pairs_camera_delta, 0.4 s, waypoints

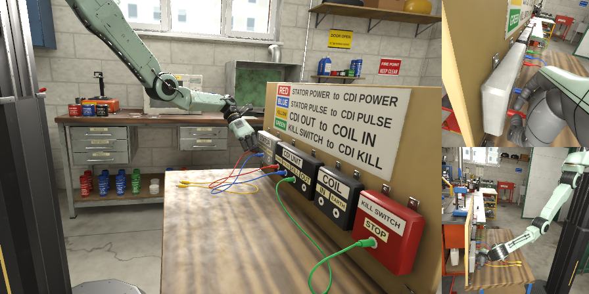R 152 24 1074, 40 88 25, 12 22 -97, 0, tips 19 41 129, 24 67 132, 8 54 76, -14 51 67. Base. Camera 395, 4 -97 -26

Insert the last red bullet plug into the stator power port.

position x=-5 y=-1 z=-1 rotation rx=-0.2 ry=-0.1 rz=+0.4 grip=+13 thumb thumb_x=+3 thumb_y=-10 thumb_z=+1 index index_x=-1 index_y=+11 index_z=-2 middle middle_x=+0 middle_y=-1 middle_z=+6 ring ring_x=+0 ring_y=-2 ring_z=+6 | base forward=+0 left=+0 turn_left=+0.0
